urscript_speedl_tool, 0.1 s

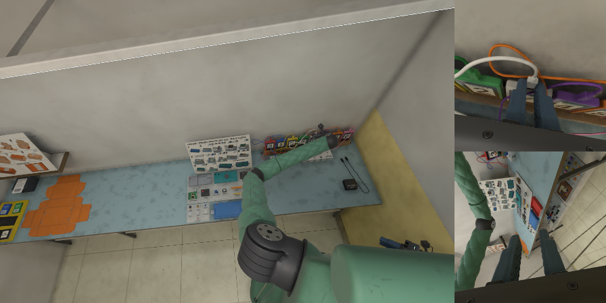R 587 1130 146, -72 43 55, 26 90 -35, 24. L 456 1239 827, -5 70 71, 100 -1 8, 11. Base. Camera 1422, -10 85 51, 99 11 0

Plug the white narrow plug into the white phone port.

speedl(in_tool([0.000, 0.000, 0.000, 0.00, 0.00, 0.00]), a=5) # right
rq_move(199) # right
speedl(in_tool([-0.007, 0.012, 0.010, 0.00, 0.01, 0.06]), a=5) # left
rq_move(255) # left
set_base([0.000, 0.000, 0.00])
